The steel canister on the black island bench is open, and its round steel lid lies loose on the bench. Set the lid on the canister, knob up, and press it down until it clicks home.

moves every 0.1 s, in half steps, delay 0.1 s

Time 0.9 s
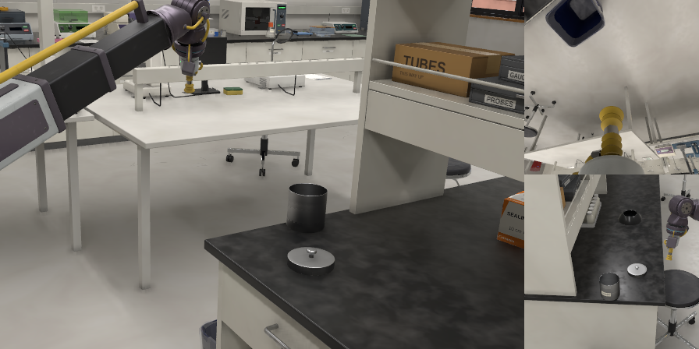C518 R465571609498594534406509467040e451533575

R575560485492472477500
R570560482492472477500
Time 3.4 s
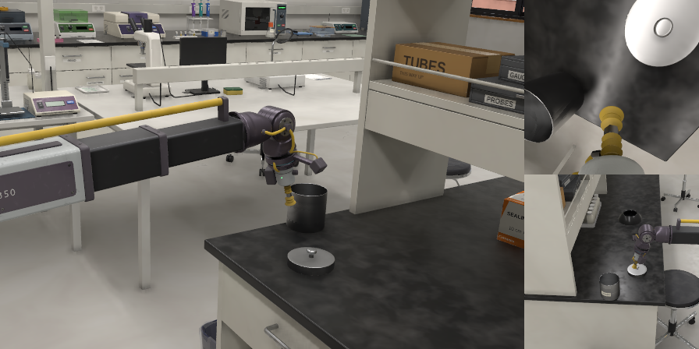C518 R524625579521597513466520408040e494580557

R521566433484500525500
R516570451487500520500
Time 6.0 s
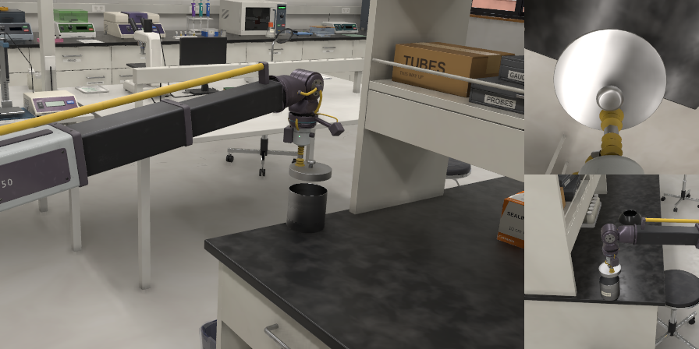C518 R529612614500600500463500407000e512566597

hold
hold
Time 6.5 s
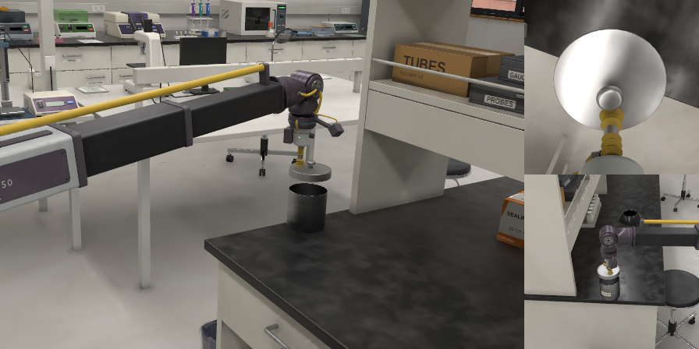C518 R530613617500600500463500407000e512567599

R498530500
R498538498
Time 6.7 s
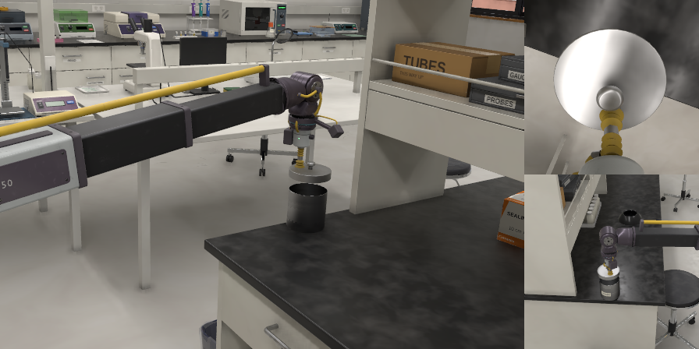C518 R530614617500600500463500407000e512569599

R500540498
R500532500
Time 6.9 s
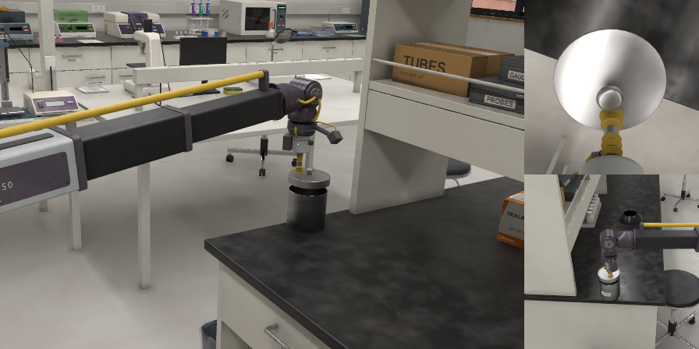C518 R529618617500600500463500407000e511572599

R500526500
R500522500
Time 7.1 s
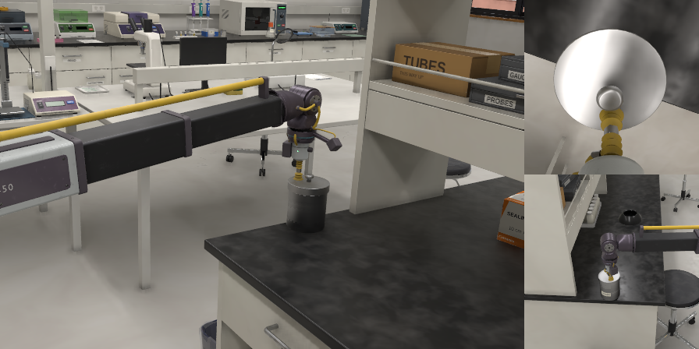C518 R529621617500600500463500407000e511576599

R500520500
R500518500
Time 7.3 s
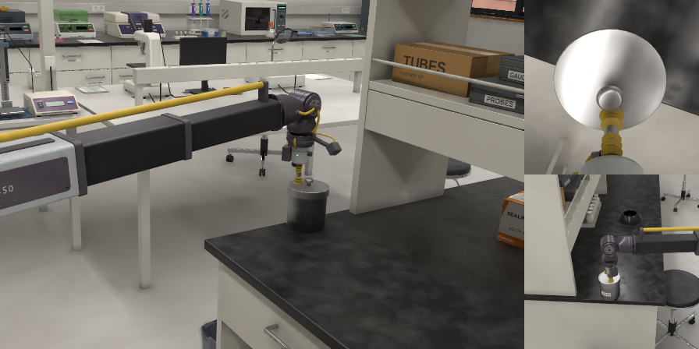C518 R529625617500600500463500407000e511578599

R500518500
R500520500
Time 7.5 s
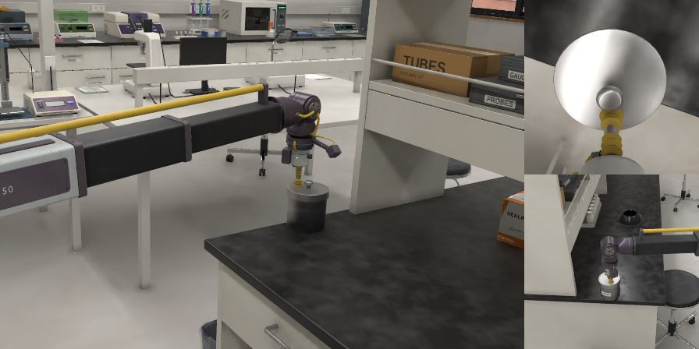C518 R529626617500600500463500407000e511579599

hold
hold
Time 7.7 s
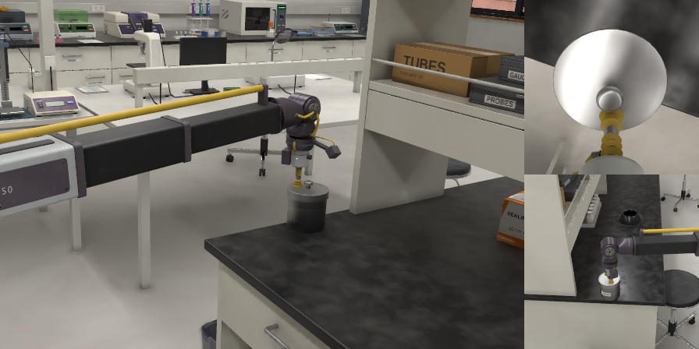C518 R529626617501600500463501407000e511579600

R500516500
R500518500
hold
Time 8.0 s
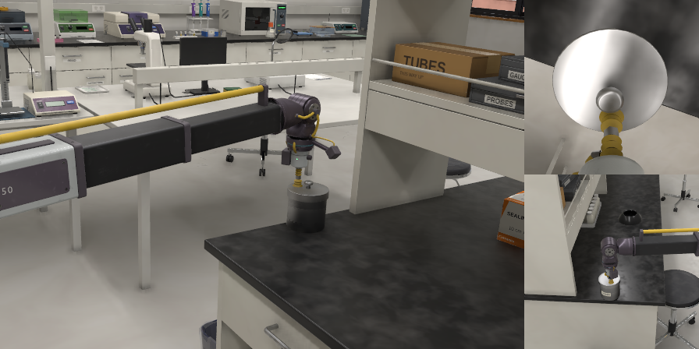C518 R529626617500600500463501407000e511580600

R500518500
hold
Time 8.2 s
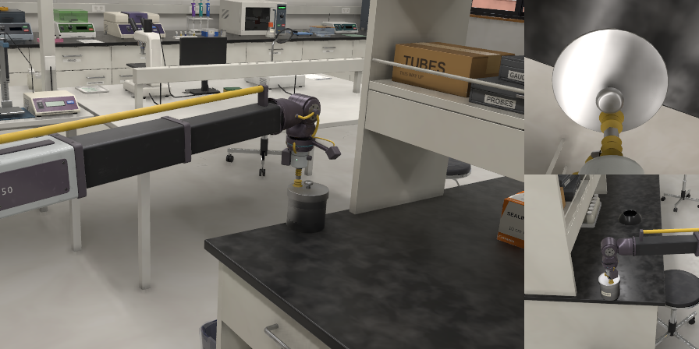C518 R529627617501600500463501407000e511580600

hold
R500506500500500500530
hold
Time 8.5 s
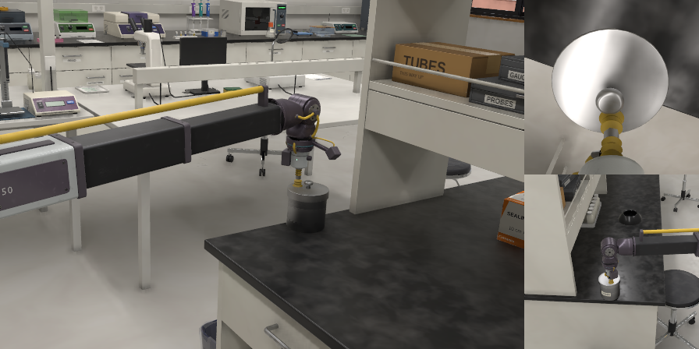C518 R529627617500600500463501407000e511580600

R500502500
R500494500
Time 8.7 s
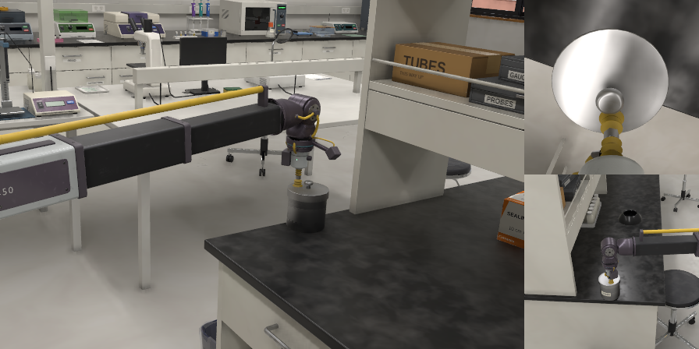C518 R529627617501600500463501407040e511580599

R500480498
R500464498
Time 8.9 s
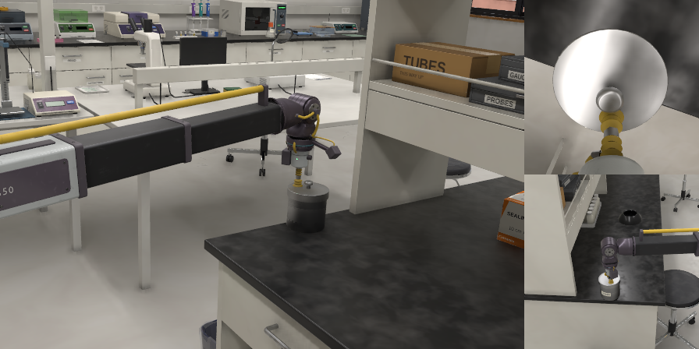C518 R529626617501600500463501407040e511579599

R497442496507500493500
R493426495516500485500
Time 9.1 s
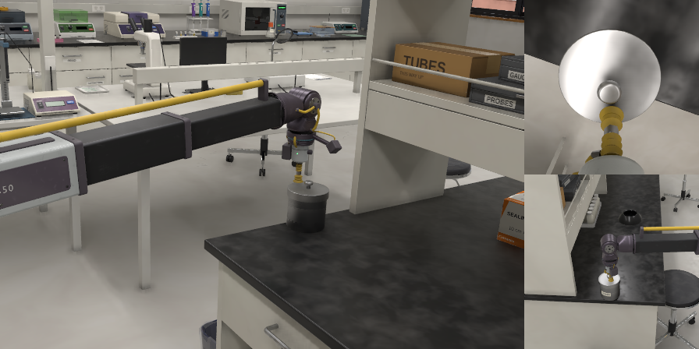C518 R529622617501600501463501407040e511576599

R485422484521500478500
R478432477522500476500
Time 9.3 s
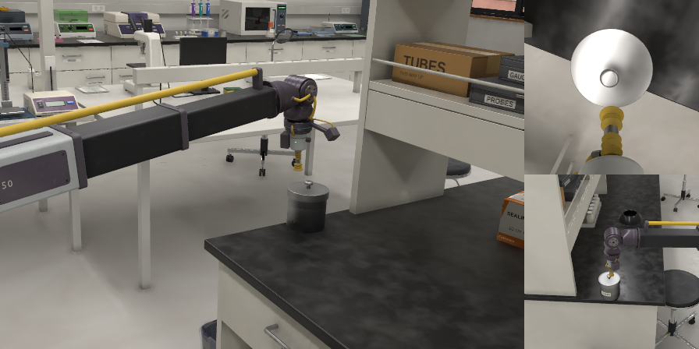C518 R528613616507599508464510407040e508570596

R471444471524500476500
R466456469524500476500
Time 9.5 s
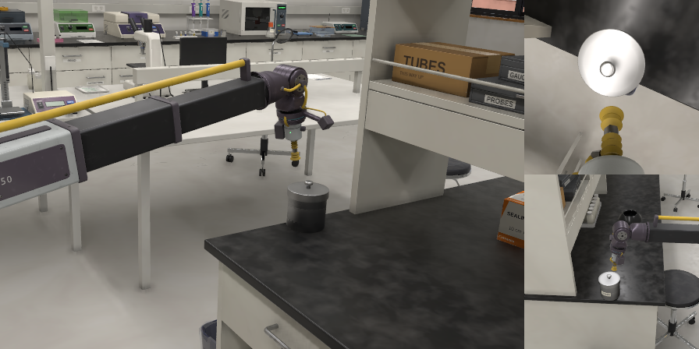C518 R526606613517597516465521409040e502564590

R468468469521500478500
R473478474517500481500
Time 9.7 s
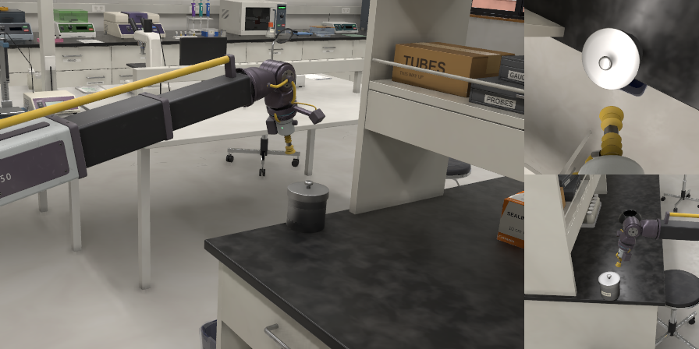C518 R522602610525594524467532411040e494561583

R485490486510500490500
hold
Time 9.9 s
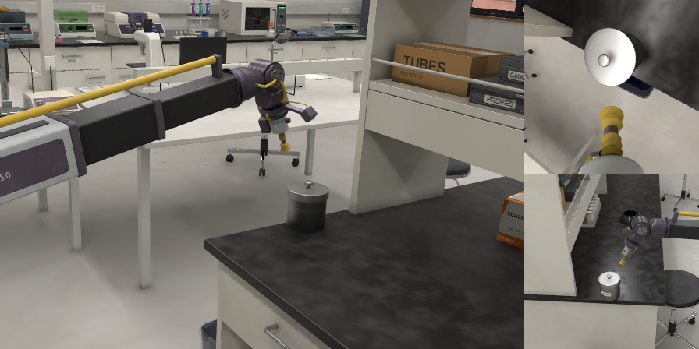C518 R520600607531591529469538413040e488560577

hold
hold
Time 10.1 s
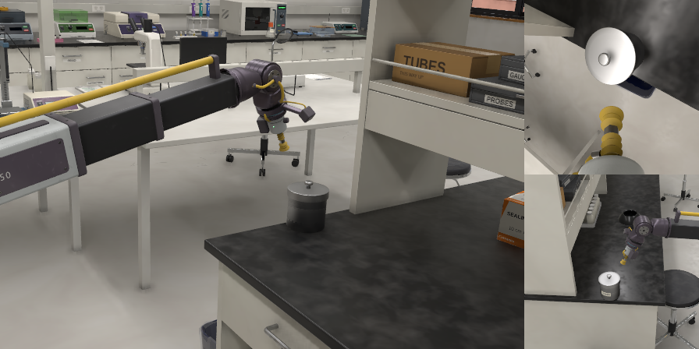C518 R519600607531590530469539413040e487561576

hold
hold
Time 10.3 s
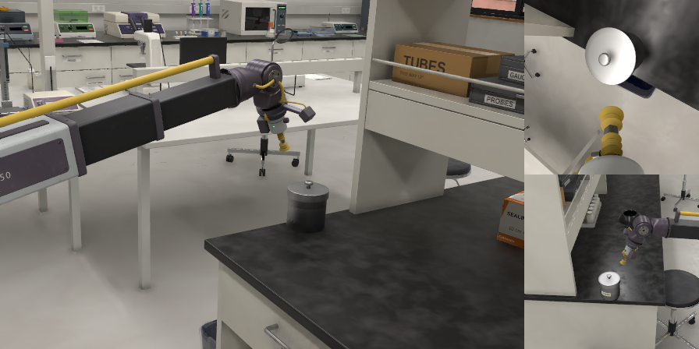C518 R519600607531590530469539413040e487561576

hold
hold
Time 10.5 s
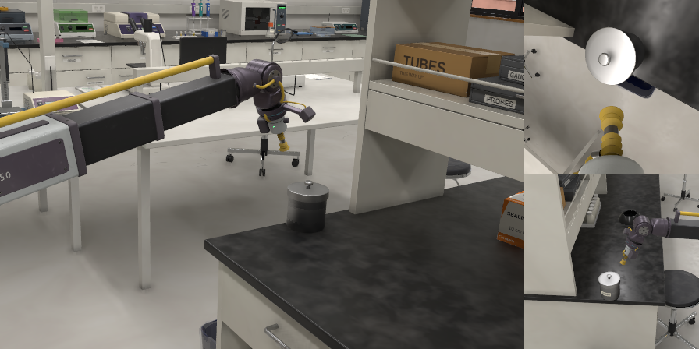C518 R519600607531590530469539413040e487561576

hold
hold
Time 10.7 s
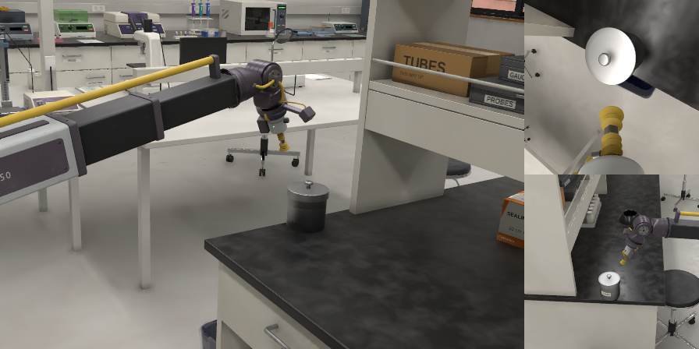C518 R519600607531590530469539413040e487561576

hold
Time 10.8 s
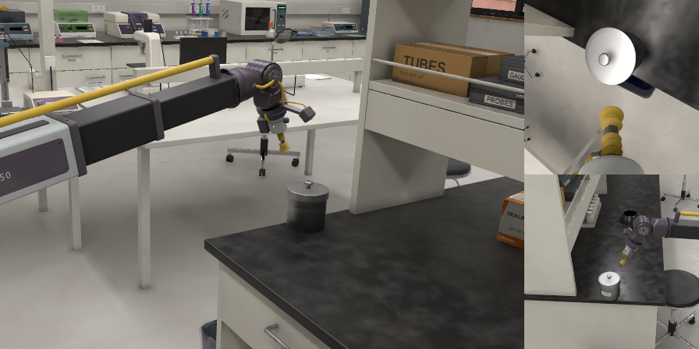C518 R519600607531590530469539413040e487561576

hold
hold
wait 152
done
